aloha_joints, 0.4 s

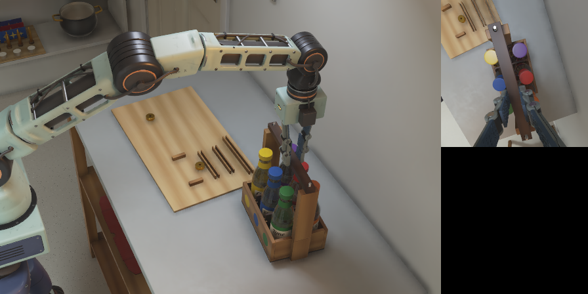R joints 18 52 17 52 -14 77 -88, 670 -123 260, 0 0 -100, 99 -11 1, 21. Torso joints 435. Base. Camera 35 -1055 1309, 32 66 -68, 91 -41 3
[0.320, 0.908, 0.297, 0.914, -0.241, 1.343, -1.541, 0.15, 0.435, 0.000, 0.000, 0.000]

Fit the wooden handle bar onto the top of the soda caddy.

[0.322, 0.909, 0.298, 0.920, -0.240, 1.335, -1.541, 0.00, 0.435, 0.000, 0.000, 0.000]
